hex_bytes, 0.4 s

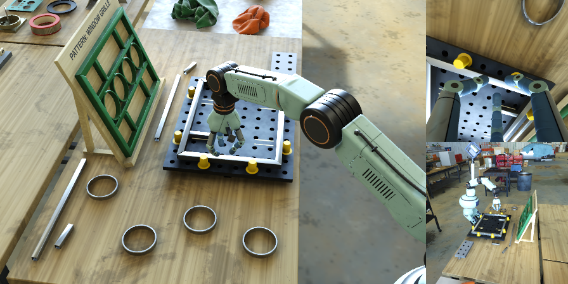R 24 978 1069, 0 100 0, -95 0 30, 34, tips 0 -25 146, 21 12 146, -21 12 146. Base. Camera 1098, 0 67 75, 100 1 0

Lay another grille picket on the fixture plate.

800800800800800800C3180080080080080080080080080087DB21800
